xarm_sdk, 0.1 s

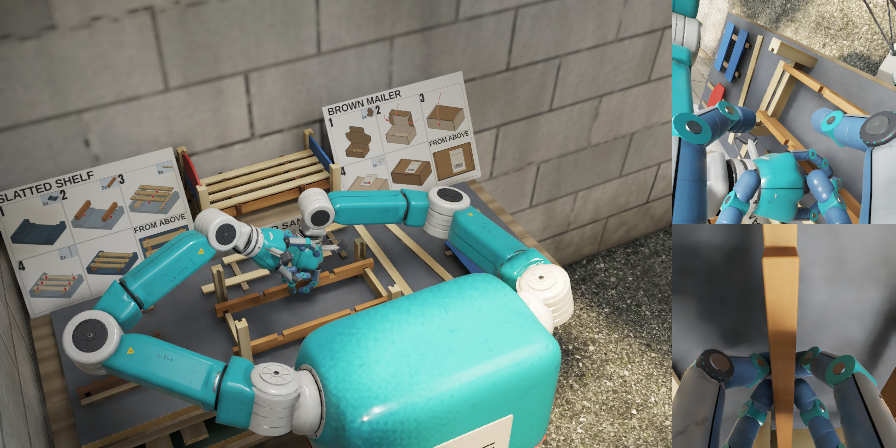R 437 89 85, -3 27 -96, -69 70 22, 14, tips 0 -14 122, 13 0 123, 0 13 122, -14 0 123. L 346 102 251, -4 -75 -66, -94 25 -23, 53, tips 0 33 123, 34 0 123, 0 -33 123, -33 0 123. Base. Camera -669 468 1293, 69 -30 -66, -41 -91 -2
right.set_servo_cartesian([437.3, 88.7, 85.0, 167.4, 9.8, -137.6])
right.set_gripper_position(95)
right.move_thumb(0.0, -14.3, 121.7)
right.move_index(12.5, 0.0, 123.1)
right.move_middle(0.0, 13.2, 122.1)
right.move_ring(-14.4, 0.0, 122.5)
left.set_servo_cartesian([345.8, 101.6, 250.5, -160.7, -45.9, -119.1])
left.set_gripper_position(360)
left.move_thumb(0.0, 33.3, 122.7)
left.move_index(33.8, 0.0, 122.8)
left.move_middle(0.0, -33.5, 123.2)
left.move_ring(-33.2, 0.0, 123.0)
base.move(0.0, 0.0, 0.0)

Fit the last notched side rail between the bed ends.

right.set_servo_cartesian([436.6, 88.2, 83.6, 167.4, 9.8, -137.6])
right.set_gripper_position(3)
right.move_thumb(0.0, 4.7, 109.1)
right.move_index(-15.4, 1.0, 104.8)
right.move_middle(-1.0, -15.8, 99.2)
right.move_ring(15.6, 1.0, 100.5)
left.set_gripper_position(361)
left.move_thumb(0.0, 33.3, 122.6)
left.move_index(34.0, 0.0, 122.8)
left.move_middle(0.0, -33.7, 123.2)
left.move_ring(-32.8, 0.0, 122.9)
base.move(-0.1, 0.0, 0.0)
